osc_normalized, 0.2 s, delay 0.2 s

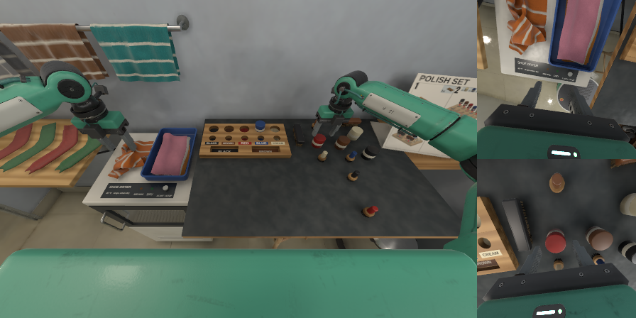R 634 -359 925, 0 0 -100, 1 -100 0, 64. L 477 380 1009, 0 0 -100, 0 -100 0, 60. Base. Head 0 52. Camera 130 0 1391, 61 0 -79, 0 -100 0

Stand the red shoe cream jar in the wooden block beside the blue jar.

[0.000, 0.003, -0.068, 0.000, 0.000, 0.000, -0.16, 0.000, 0.000, 0.000, 0.000, 0.000, 0.000, -0.10, 0.000, 0.000, 0.000, 0.000, 0.000]
